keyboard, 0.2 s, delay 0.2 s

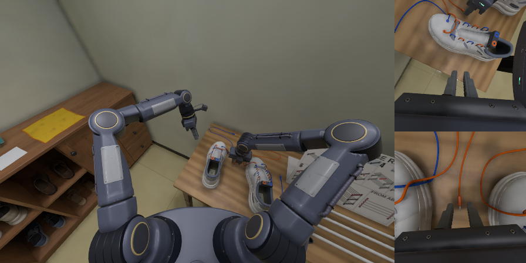R 231 705 378, 3 100 9, 96 0 -29, 28. L -5 556 453, 29 91 -28, -6 -28 -96, 13. Base. Head 0 49. Camera 1538, 0 75 66, 100 0 0

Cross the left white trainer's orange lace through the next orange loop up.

R> d2 r3 w6 k5 j1 L> a4 r1 q1
